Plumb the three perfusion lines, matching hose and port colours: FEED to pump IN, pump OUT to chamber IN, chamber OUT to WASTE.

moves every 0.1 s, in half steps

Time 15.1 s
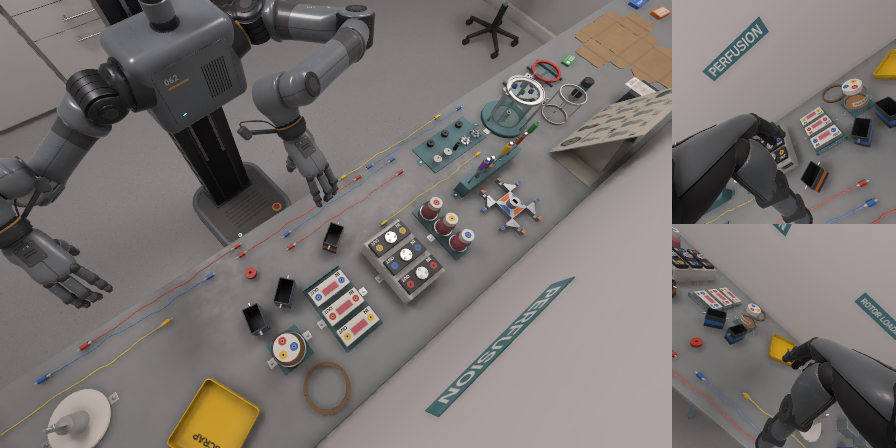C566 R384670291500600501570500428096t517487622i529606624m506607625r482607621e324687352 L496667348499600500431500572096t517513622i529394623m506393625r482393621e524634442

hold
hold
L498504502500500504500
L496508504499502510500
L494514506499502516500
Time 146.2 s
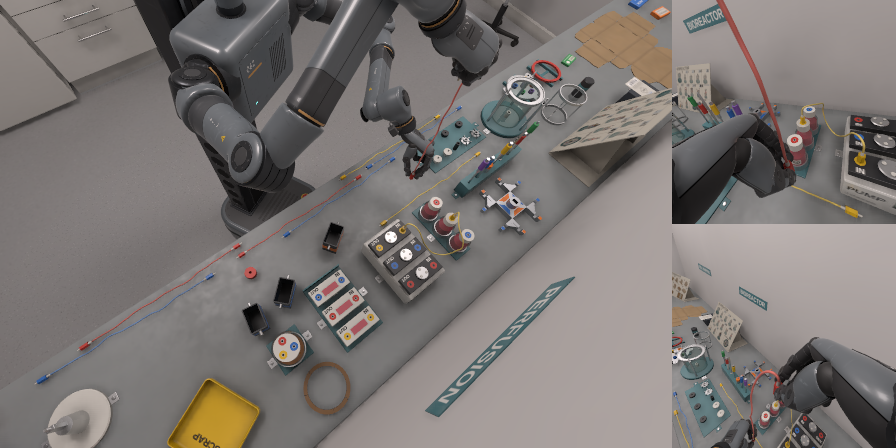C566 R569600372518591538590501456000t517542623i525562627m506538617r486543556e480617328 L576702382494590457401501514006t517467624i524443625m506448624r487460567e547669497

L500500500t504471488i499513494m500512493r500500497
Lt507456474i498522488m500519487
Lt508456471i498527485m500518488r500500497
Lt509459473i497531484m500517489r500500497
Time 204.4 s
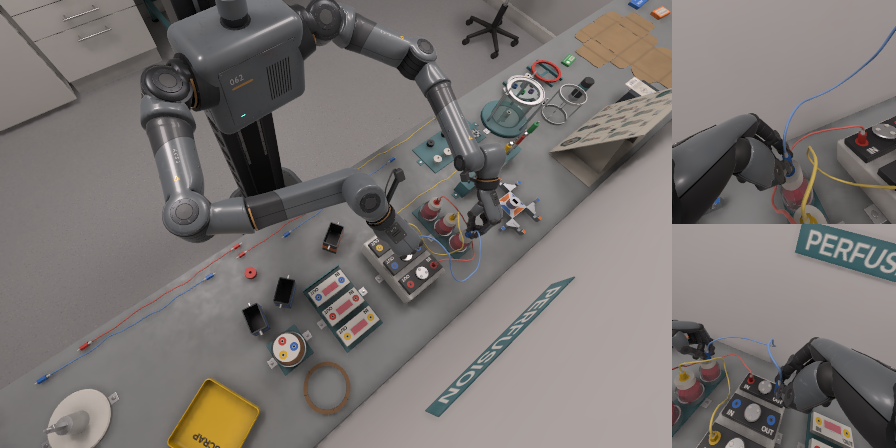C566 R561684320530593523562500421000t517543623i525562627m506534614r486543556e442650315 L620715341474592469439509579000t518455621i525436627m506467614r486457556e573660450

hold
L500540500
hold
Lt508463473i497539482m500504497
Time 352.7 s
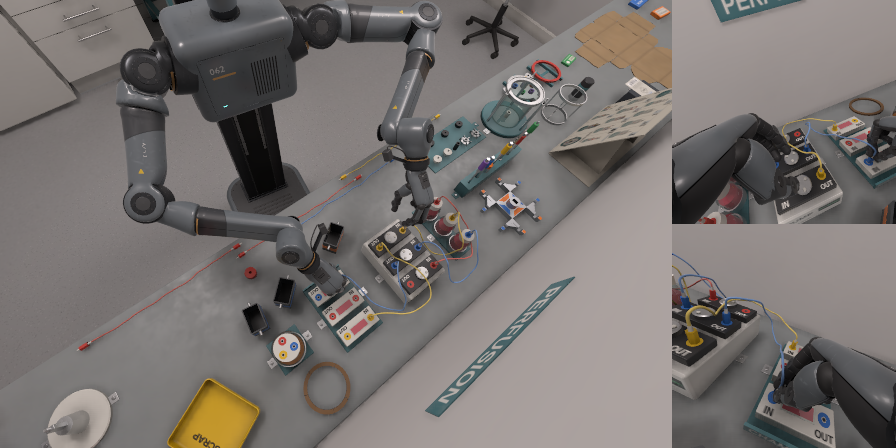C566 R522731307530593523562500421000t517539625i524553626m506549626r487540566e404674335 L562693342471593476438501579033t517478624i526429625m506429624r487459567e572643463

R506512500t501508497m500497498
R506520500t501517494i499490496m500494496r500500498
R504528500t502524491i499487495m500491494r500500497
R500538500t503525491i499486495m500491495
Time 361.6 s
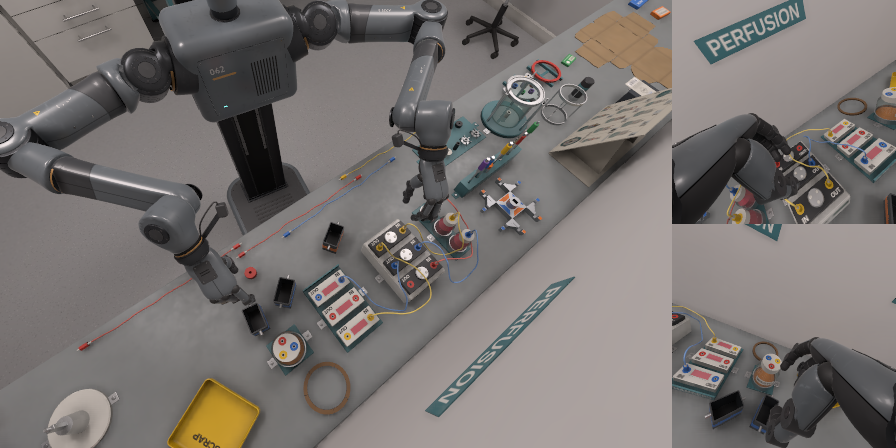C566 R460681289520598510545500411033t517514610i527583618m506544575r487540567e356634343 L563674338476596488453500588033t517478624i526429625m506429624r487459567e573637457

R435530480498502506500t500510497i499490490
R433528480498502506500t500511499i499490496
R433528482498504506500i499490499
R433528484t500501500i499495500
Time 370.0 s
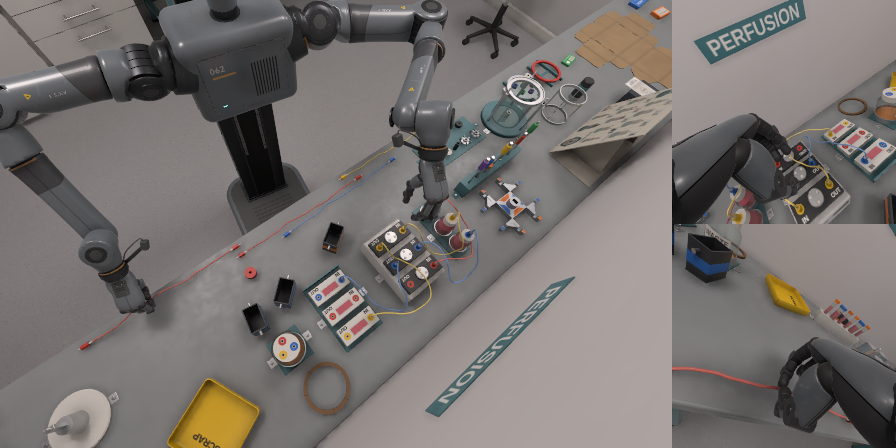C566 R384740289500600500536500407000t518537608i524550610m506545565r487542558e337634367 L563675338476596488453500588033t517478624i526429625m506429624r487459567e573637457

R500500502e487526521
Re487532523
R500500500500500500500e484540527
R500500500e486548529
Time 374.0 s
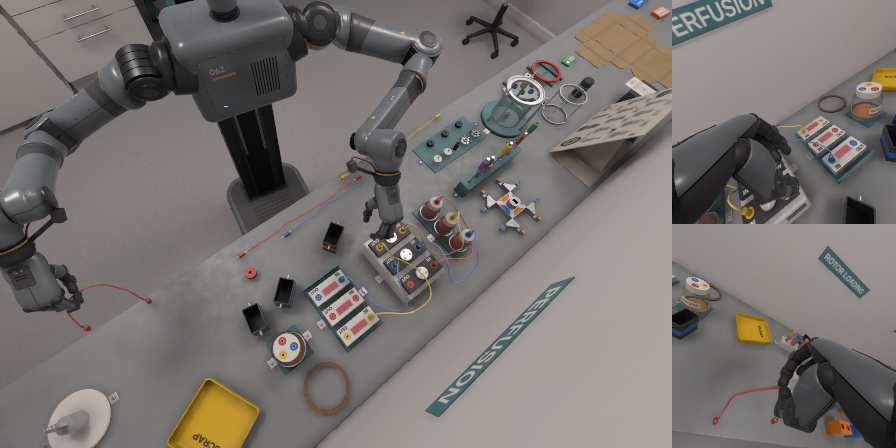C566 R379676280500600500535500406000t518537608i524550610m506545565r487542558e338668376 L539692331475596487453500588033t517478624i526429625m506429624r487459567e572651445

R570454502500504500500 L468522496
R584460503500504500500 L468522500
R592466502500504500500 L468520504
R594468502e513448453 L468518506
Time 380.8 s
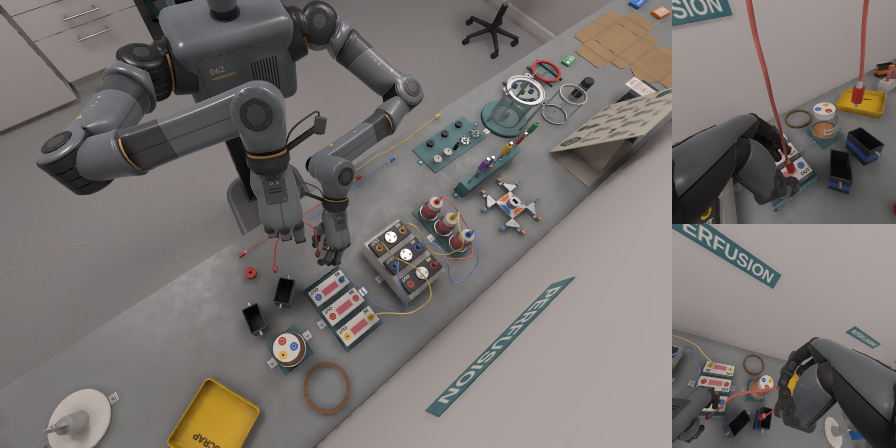C566 R493636306500600501522501402000t518537608i524550610m506545565r487542558e401620327 L506698314464591480453501588033t517478624i526429625m506429624r487459567e562666422

hold
L500500500
hold
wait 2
L502500500t500495500i500505500m500504500
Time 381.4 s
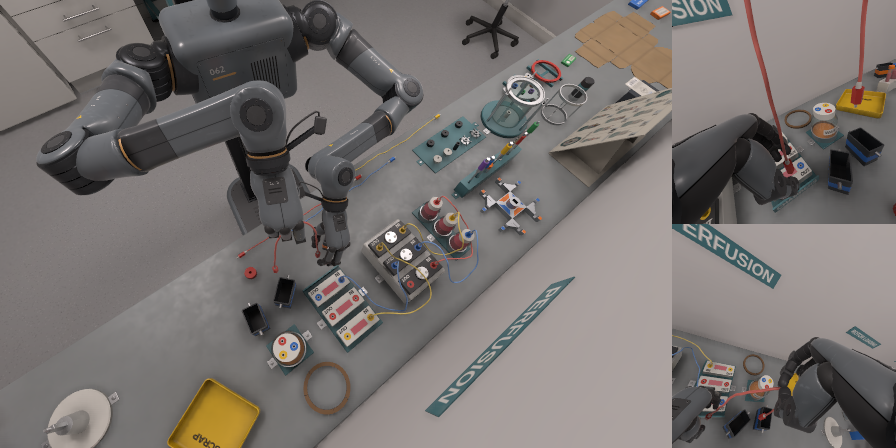C566 R493636306500600501522501402000t518537608i524550610m506545565r487542558e401620327 L506698314464591480453501588033t517478624i526429625m506429624r487459567e561667422

hold
L502500500t500495500i500505500m500504500
Lt500496500i500505500m500504500
Lt500496500i500505500m500504500
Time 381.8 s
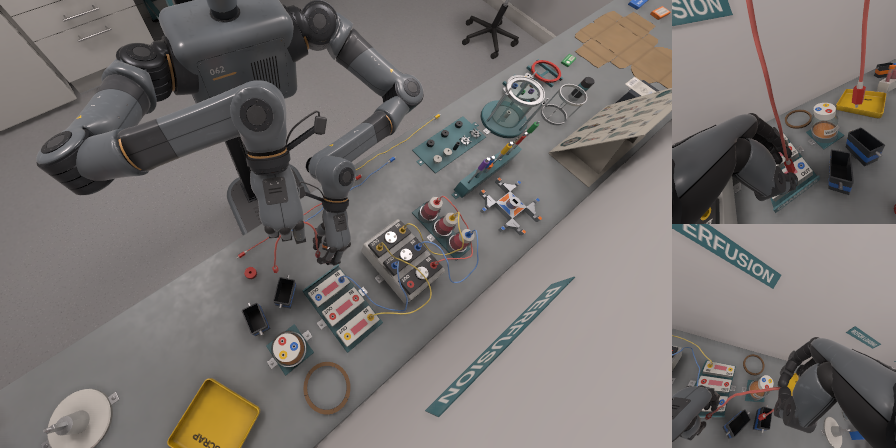C566 R493636306500600501522501402000t518537608i524550610m506545565r487542558e401620327 L506698314464591480453501588021t517472624i525435625m506434624r487459567e562666422

Lt500496500i499505500m500504500
Lt500495500i499505500m500504500
Lt500495500i499505500m500504500
Lt500495500i499506500m500504500
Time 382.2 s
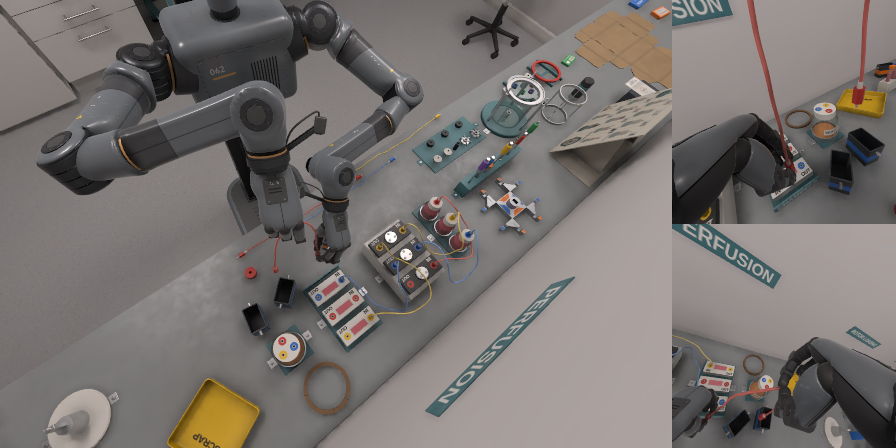C566 R493636306500600501522501402000t518537608i524550610m506545565r487542558e401620327 L506698314464591480453501588010t517467624i525441625m506439624r487459567e562666422

Lt500495500i499506500m500504500
Lt500500499i500501499m500504500
Lm500505500
Lt501500499m500505500
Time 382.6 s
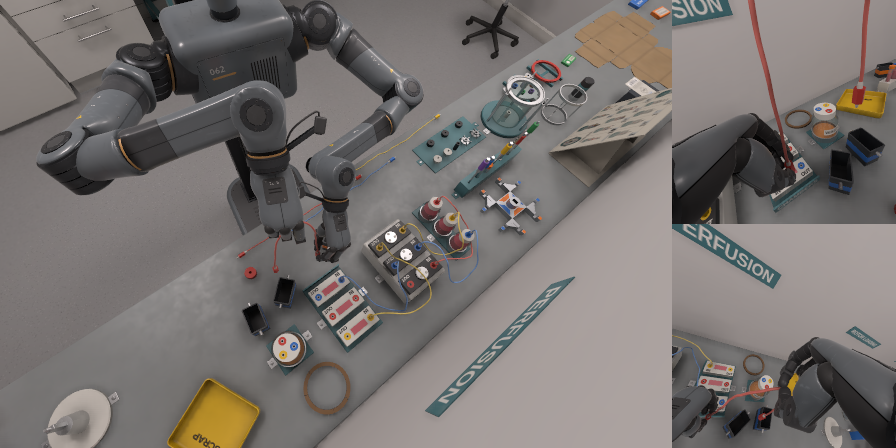C566 R493636306500600501522501402000t518537608i524550610m506545565r487542558e401620327 L506698314464591480453501588008t516467623i525442625m506444624r487459567e562666422

Lm500505500
Lt501491498i500505499m500503499
Lt503472488i499514494m500511493r500500497
Lt507457475i498523489m500518487
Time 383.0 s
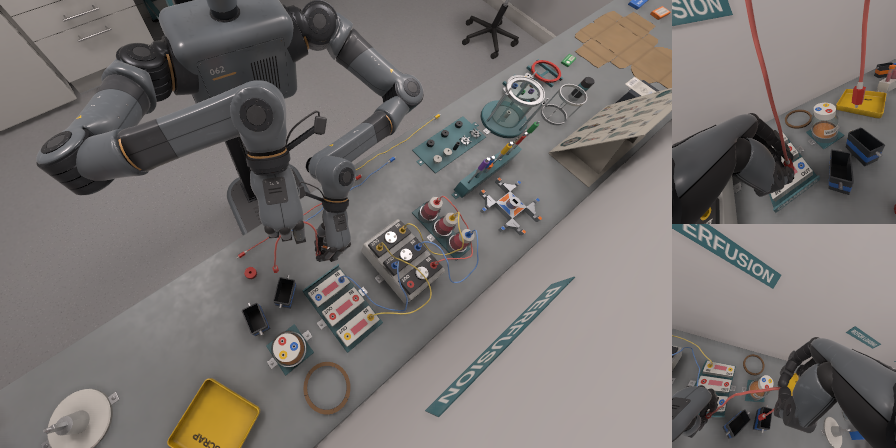C566 R493636306500600501522501402000t518537608i524550610m506545565r487542558e401620327 L506698314464591480453501588000t515462622i525441625m506452621r487459565e562666422

Lt509456471i498528485m500518487r500500497
Lt510459474i498530484m500515490r500500497
L500498500i497531484r500500497
R500500500500500498500 L502486500i497532484m500515490r500500497
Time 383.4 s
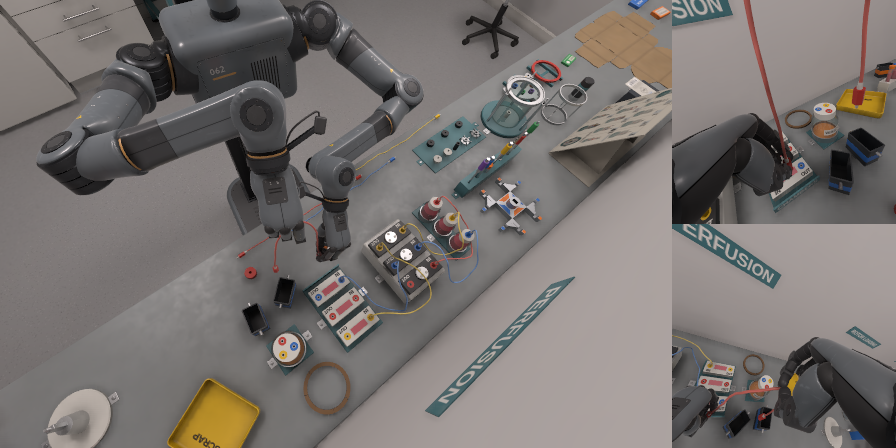C566 R493636306500600501522501402000t518537608i524550610m506545565r487542558e401620327 L506697314464591480453501588000t515460621i525440625m506454620r487459562e562666422

R498502500502500494500 L504472500t510459474m500516490r500500497
R498506498505500490500 L508448502i497533483e512470499
R498510498505500486500 L512424505t510458473i497534482m500516489r500499497
R496512498507500482500 L514406505
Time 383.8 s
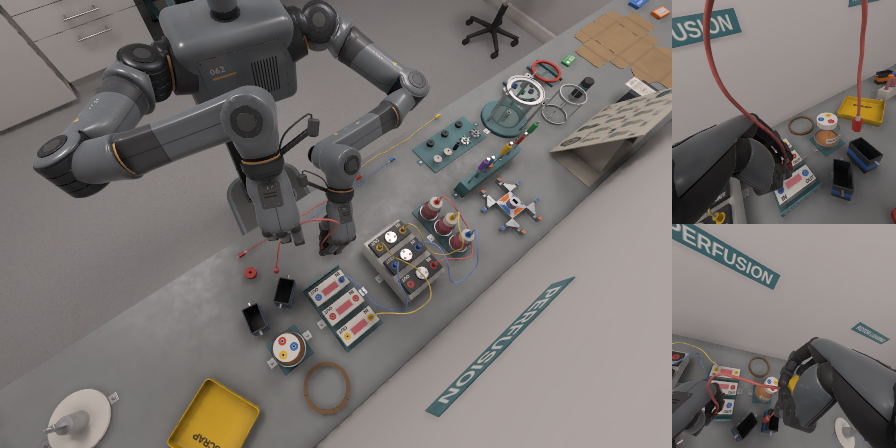C566 R493638306509600504522502402000t518537608i524550610m506545565r487542558e398622327 L509684315464591480453501588000t515460621i525441626m506455621r487459558e564661422

R496512498509500481500 L516398505
R498512498509500479500 L516394505i497534482m500516489r500499499
R498514498507500478500 L516394505e508446492
R496514498507502480500 L514394505e506446492
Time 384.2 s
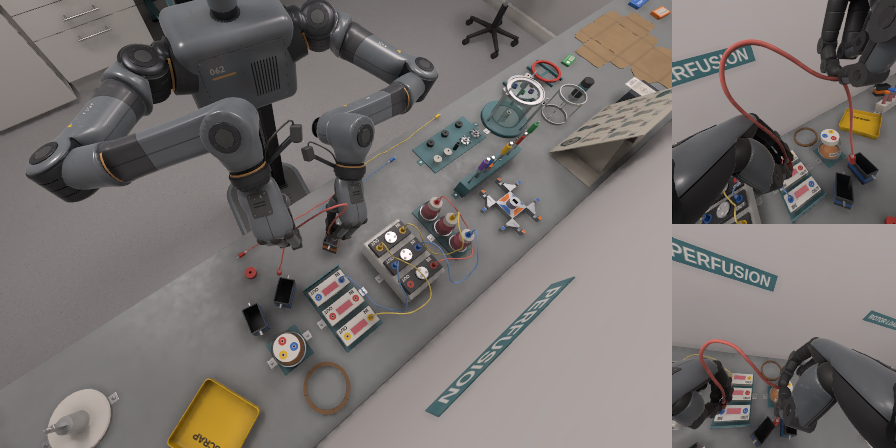C566 R493641305524596510522505403000t518537608i524550610m506545565r487542558e391627327 L512661316464591480453501589000t515460621i525441626m506455621r486458557e566650420

R496514498509502481500 L516392505e501446486
R498514498509500479500 L512392503502498502500e497448482
R498514496507500478500e465518508 L508392500t511457473i497535481m500517488e491448481
R496514496507500480500 L504392498500500500500
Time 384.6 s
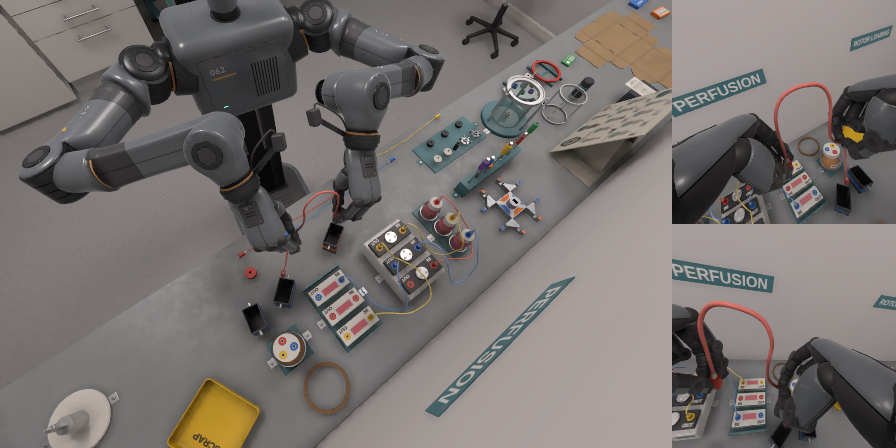C566 R493644305539591516522507403000t518537608i524550609m506545565r487542558e384632328 L514637317463591481453500588000t515460622i525441626m506455621r486458557e565638417

R496516498509500481500 L500390498
R498524498511498481500 L498392498
R500528496511498483500 L498392496
R500534494511498487500 L498402494
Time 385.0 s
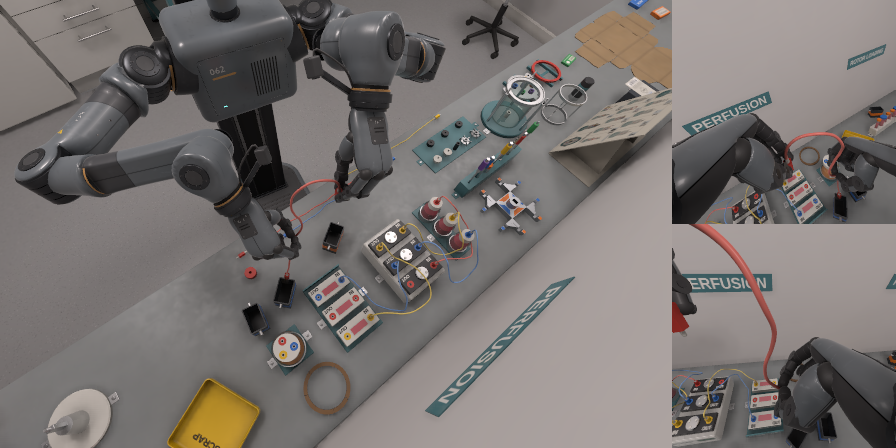C566 R493649304551583523524512404000t518537608i524550609m506545565r487542558e377637330 L514613316463591481453500588000t515460622i525441626m506455621r486458557e561626410

R500534494511498489500 L500414496
R500526496508498492500 L500438498i497536480
R500516498504498496500 L500462500
R502508500 L500482500
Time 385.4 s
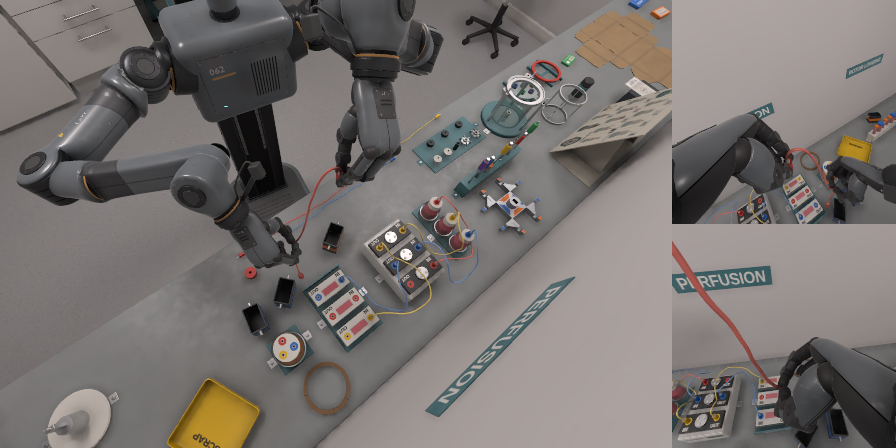C566 R493654304555579528527516405000t518537608i524550609m506545565r487542558e375641331 L514601316464591481453500588000t515460622i525441626m506455621r486458557e556618406

L502494500
R500502500
hold
hold
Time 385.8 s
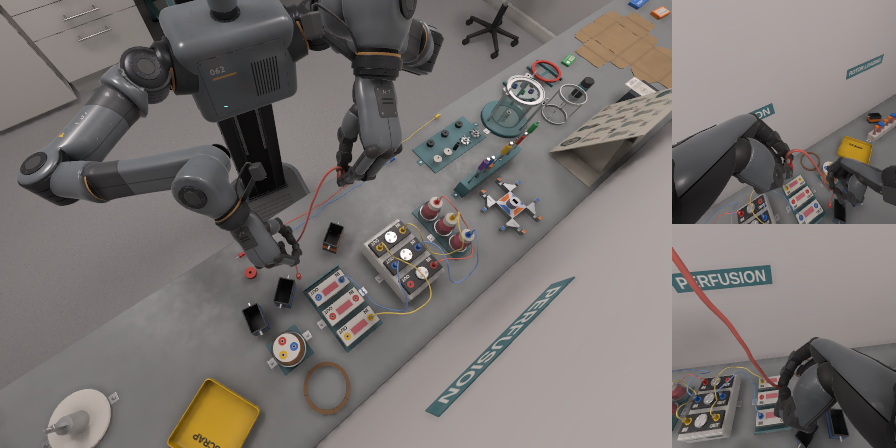C566 R494654304555579528527516405000t518537608i524550609m506545565r487542558e375641331 L514601315464591481453500588000t515460622i525441626m506455621r486457557e556618406

hold
hold
Rt500504498
Rt499498499i500504499m500499503r500499502
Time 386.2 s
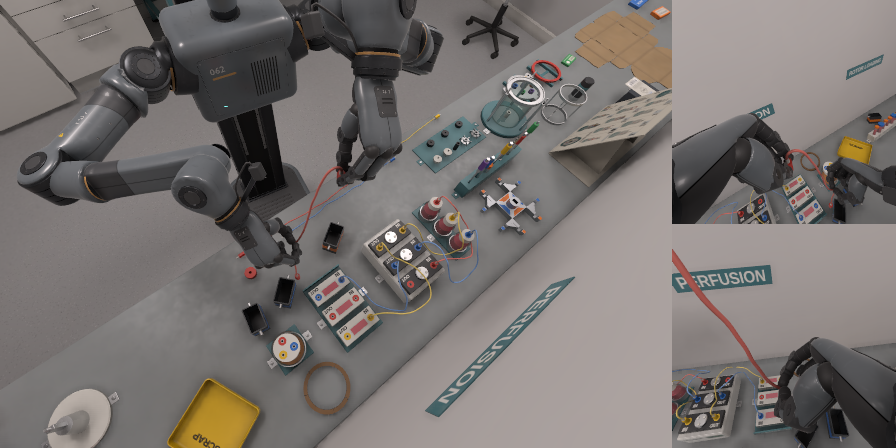C566 R493654304555579528527516405000t518537608i524550609m506545565r487542558e375641331 L514601316464591481453500588000t515460622i525441626m506455621r486457557e556618406

Rt499488501i501516500m500500506r500499505
Rt499481501i502523500m500500506r500499505 Lt512457472i497537479
Rt500483500i502520500m500500506r500500506
Rm500500505r500499505
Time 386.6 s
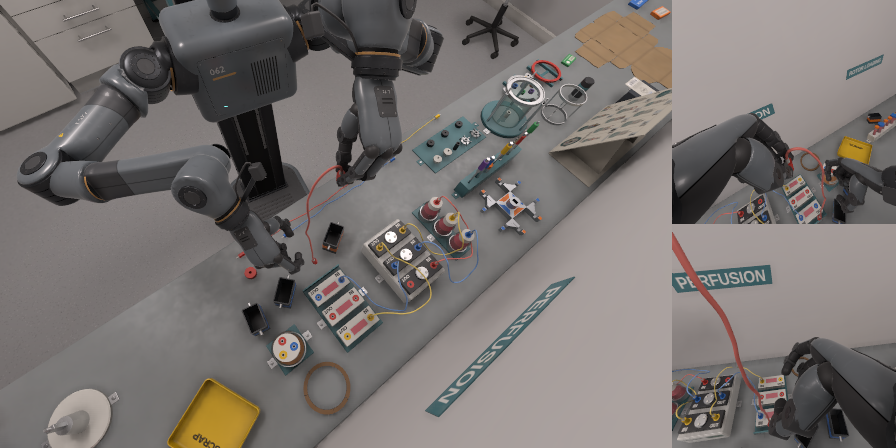C566 R493654304555579528527516405022t517520608i526573609m506544572r487541564e375641331 L514601316464591481453500588000t516460622i525441626m506456620r486458557e556618406

hold
Rm500500502
hold
R498498500
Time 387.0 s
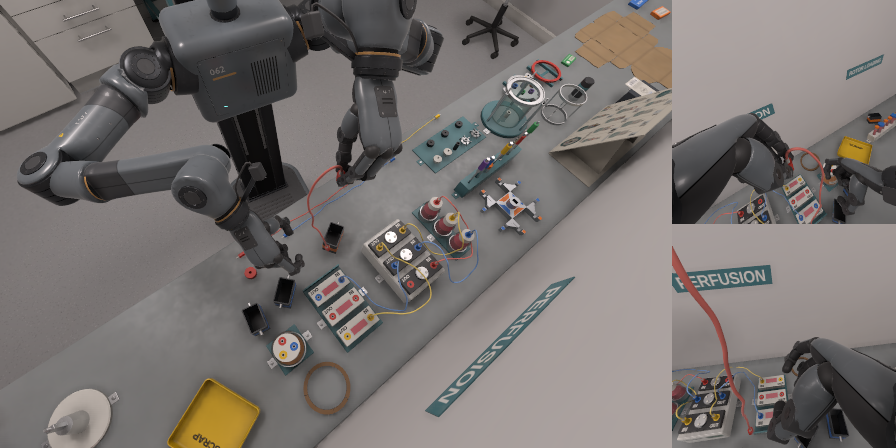C566 R493654304555579528527516405025t517518608i527575609m506544575r487540567e375641331 L514601316463591481453500588000t516460622i525441626m506456620r486458557e556618406

R492496498
R477490489502500500500
R457484479
R440478468
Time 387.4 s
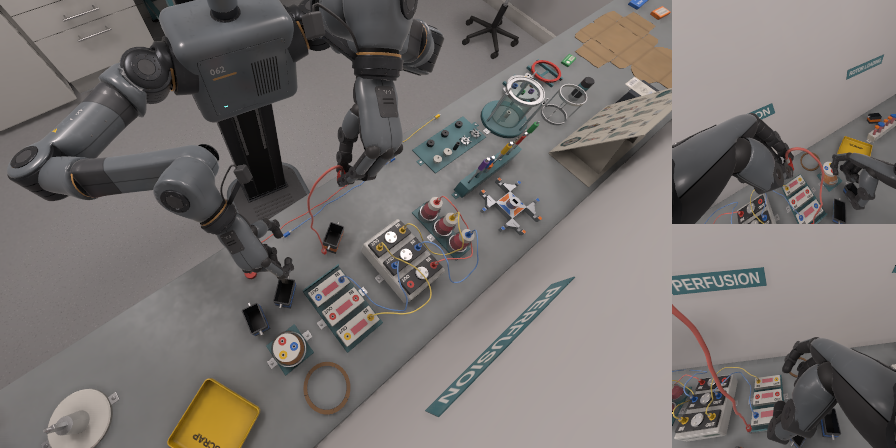C566 R487652300555579529526517405025t517518608i527575609m506544575r487540567e371640333 L514601316463591481453500588000t516460622i525441626m506456620r486457557e556618406

R436476466
R449480475
R469486484
R486494493
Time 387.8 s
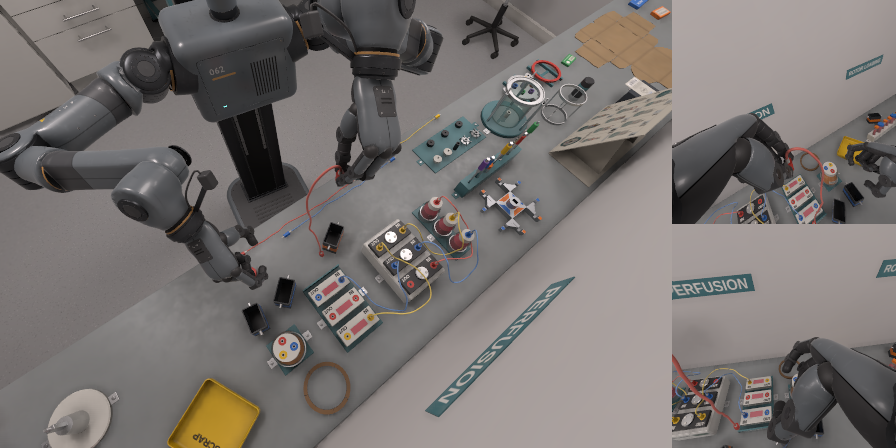C566 R477648295555578529526516405025t517518608i527575609m506544575r487540567e363637337 L514601316463591481453500588000t516460622i525441626m506456620r486458557e556618406

Lt512457473i497538478
hold
hold
hold
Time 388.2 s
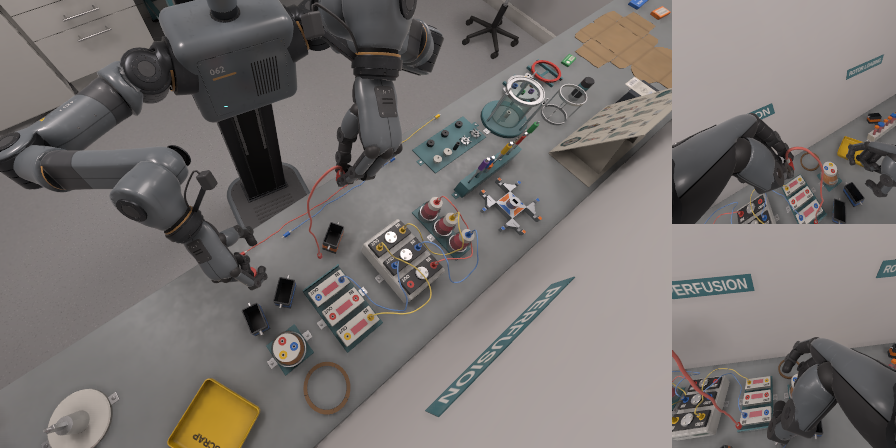C566 R477648295555579529526517405025t517518608i527575609m506544575r487540567e363636338 L514601315463591481453500588000t516461622i525441626m506457620r486457557e556618406

hold
Rt500499502i500502503m500500501
Rt500495508i501509510m500501513
Rt500484514i501520515m500516535
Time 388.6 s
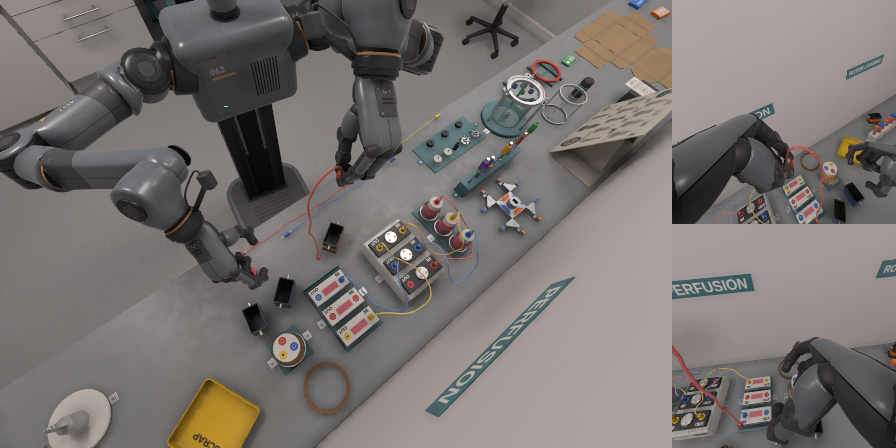C566 R477648295555579529526517405031t517515613i527581616m506544583r487540567e363636338 L514601316463591481453500588000t517461622i525441626m506458619r486458557e556618406

Rt500476513i502526511m500547546
Rt500476506i502520504m500560534
Rm500543515
Rt500492498i500503499m500524501 Lm500512490
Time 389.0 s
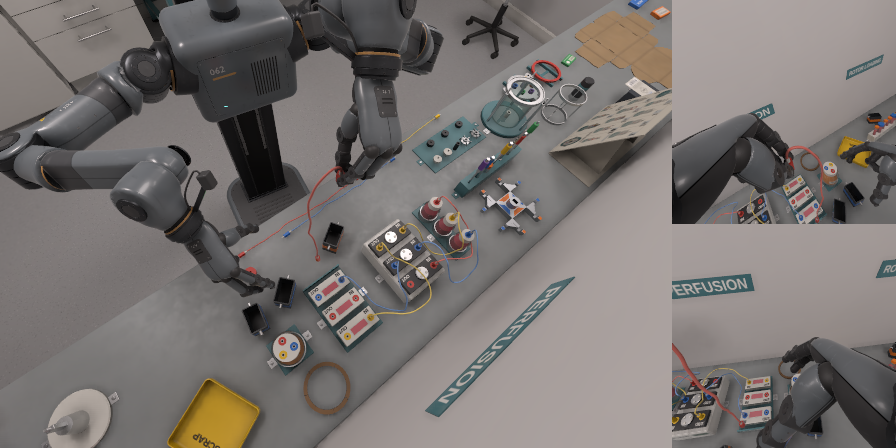C566 R477648295555579529526517405096t517489622i529605624m506601625r487540567e363636338 L514601316463591481453500588000t517460622i525441626m506459619r486458557e556618406

Rt500497500 Lt511458473
hold
Li497539477
Lt510459474m500509493
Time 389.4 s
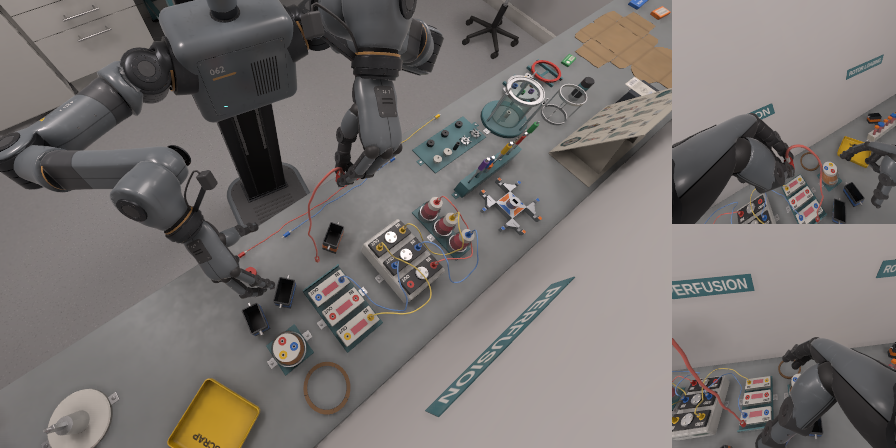C566 R477648295555579529526517405096t517487622i529606623m506607624r487540567e363636338 L514601316463591481453500588000t518460622i525440626m506463616r486458557e556618406

hold
R500502500t500512502i499490502m500494500 Lt509458475
R500508502500498502500t500517502i498484502m500489500
R502518504498496504500t500517501i499485501m500487500
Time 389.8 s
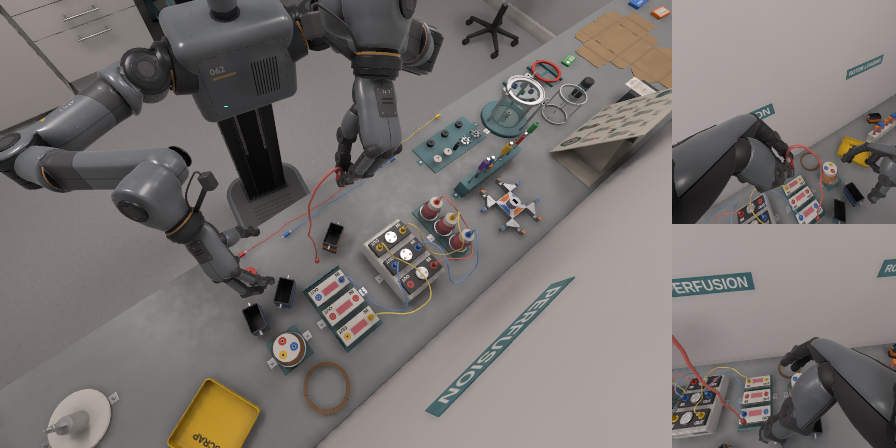C566 R477649295554579529527517405080t517500624i528594625m506599624r487540567e363637338 L514601316463591481453500588000t517460623i525440626m506463616r486458557e556618406

R502528508496496504500t500512500i499489500m500488500
R501536510494496504500t500512500i499490500m500488500
R503544512494494506500t500514500i499489500m500488500e494506504
R503548510492494508500t500514500i499489500m500488500e496504502
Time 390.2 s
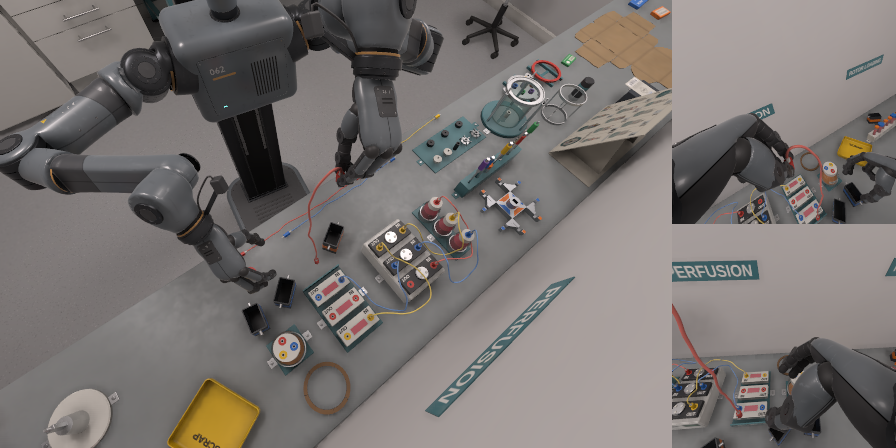C566 R477658297549583527530513406050t517515624i527580625m506584624r487540567e362638338 L514601316464591481453500588000t517460623i525440626m506463616r486458557e556618406

R506548508492494508500i499489500m500488500
R506550506494494506500t500502500i499495500m500489500
R508552504494492506500t500501500i500496500m500495500
R508550502492492508500t500498500m500501500
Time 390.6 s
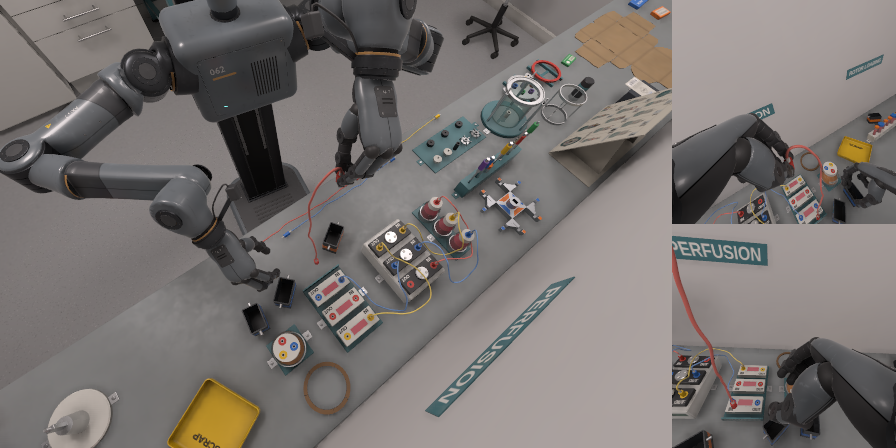C566 R479669299544586525535510407035t517521624i526573625m506573624r487540567e363641338 L514601316463591481453500588000t517460623i525440626m506463616r486458557e556618406

R508550500492494508500t501508498i499493499m500497499r500500499
R508550502492494506500t500501500i500499500m500498500r500501500
R508550504494494506500t500507499i500496499m500496499r500500499
R508550506494494508500t499498501i500503500m500499501r500500501
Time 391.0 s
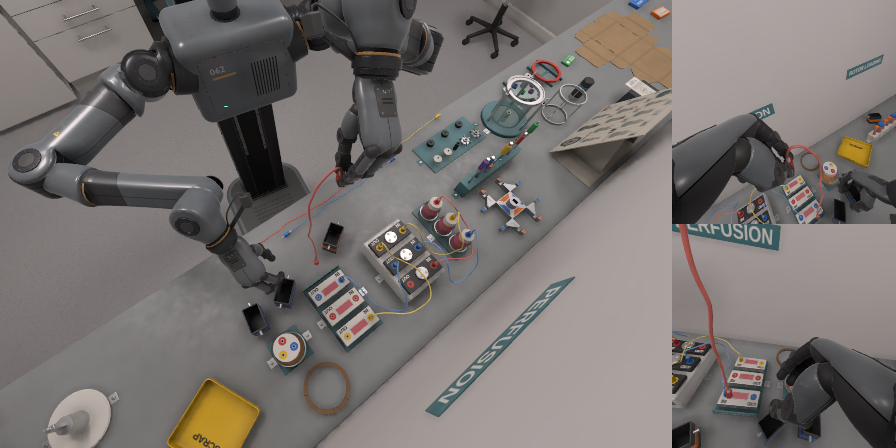C566 R480681299538590522539506408028t517525623i525569624m506571624r487540566e364646337 L514601316464591481453500588000t517460623i525440626m506463616r486458557e556618406

R506548506492494508500i500502500
R503548510492494506500 Lt508459475i497540476m500508494
R501548516494494506500
R499544520494494506500
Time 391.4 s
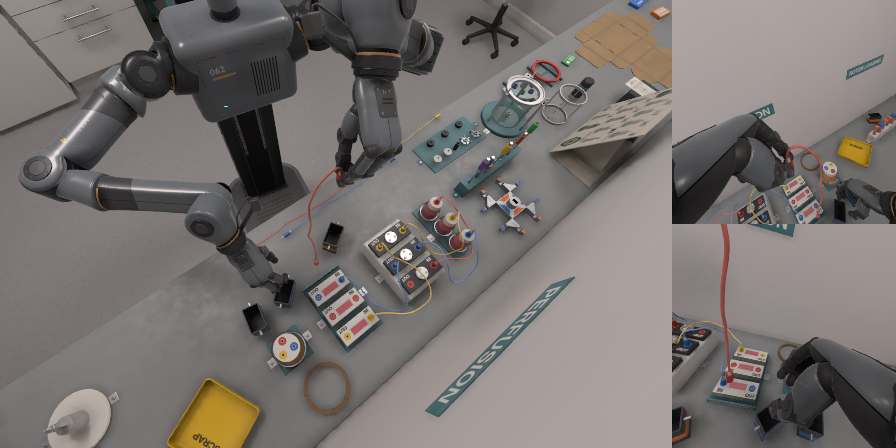C566 R481691302532593519543503410031t516523624i526571625m506571625r487540567e365651337 L514601315463591481453500588000t517460623i525440626m506463617r486458557e556618406

R495542524494494506500r500500499
R492540526494496506500
R495536524494496506500
R495528520496496504500e496504504
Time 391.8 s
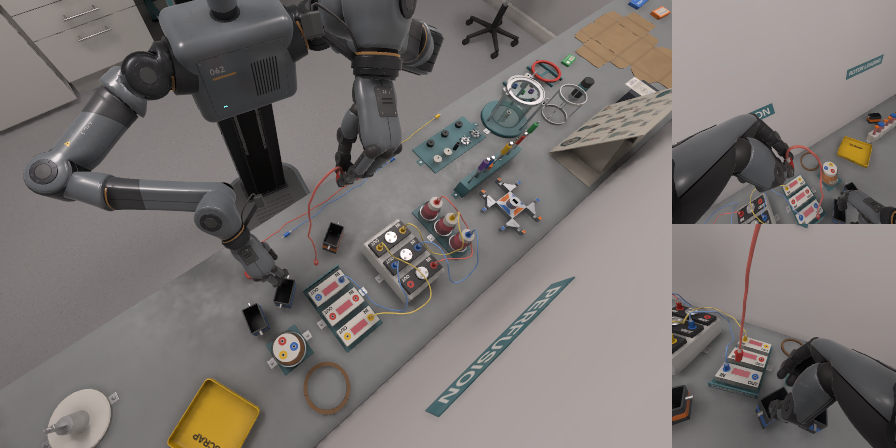C566 R479700307528595515546501411032t516523624i526571625m506571625r487540566e364655339 L514601316463591481453500588000t517460623i525440626m506463617r486458557e556618406

R497520514498498502500
R498510506
R498506504
hold
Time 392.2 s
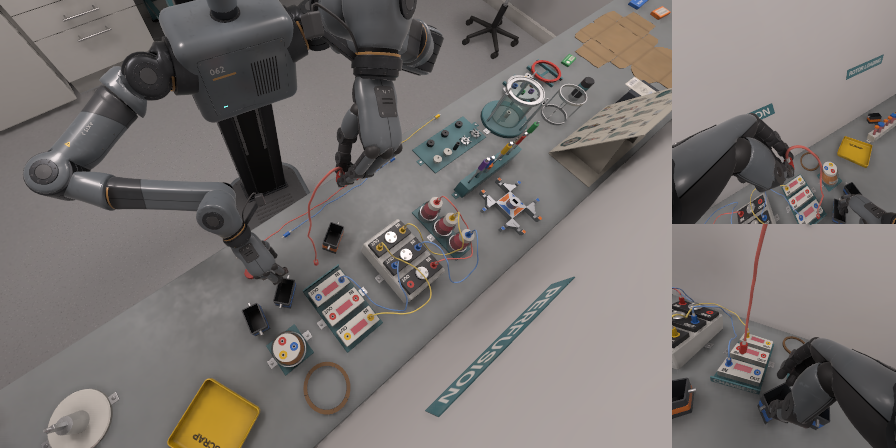C566 R479702308527595515547500412032t516523624i526571625m506571625r487540566e364655339 L514601315463591481453500588000t517460623i525440626m506463617r486458557e556618406

hold
R512502497502498502500
R529506492504500502500
R549514485508500504500
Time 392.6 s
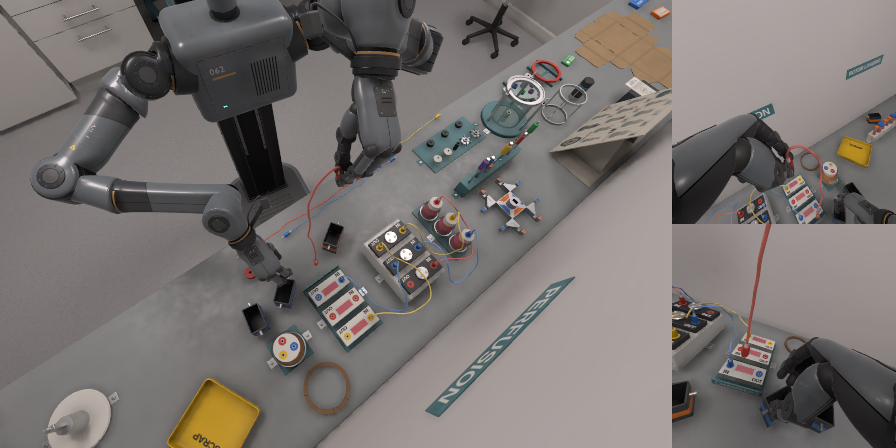C566 R483703307526595517547503412032t516523624i526571625m506571625r487540566e367657338 L514601316464591481453500588000t517460623i525440626m506463617r486457557e556618406

R565518480512500507500
R573520480514502507500
R575520480514502505500
R569518488510500505500
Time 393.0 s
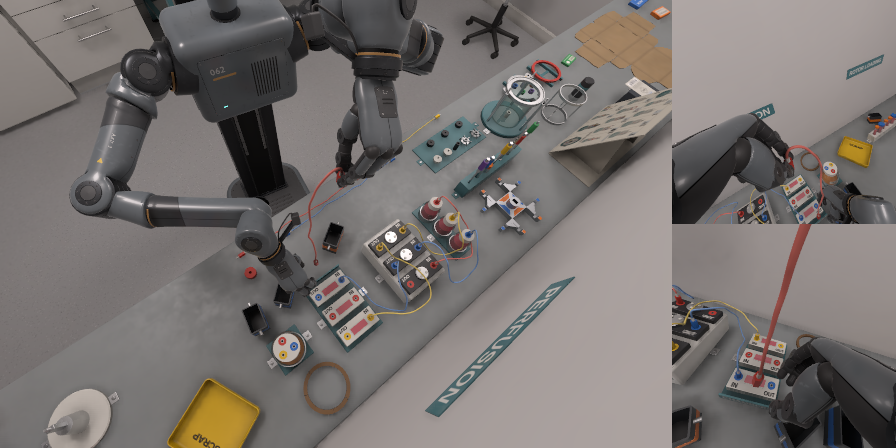C566 R499708303521594527546515413032t516523624i526571625m506571625r487540566e385661332 L514601315464591481453500588000t517460623i525440626m506463617r486458557e556618406

R560512496508500502500
R546506505
R533502510
R521500509
